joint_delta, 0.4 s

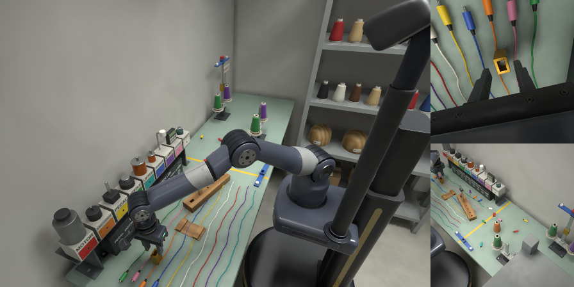R joints -45 68 36 0 75 129, 517 456 75, 0 0 -100, 99 10 0, 40. Torso joints 437. Base. Camera 125 785 830, 34 -75 -57, -92 -40 -2

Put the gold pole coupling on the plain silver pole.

R500512505500483500500
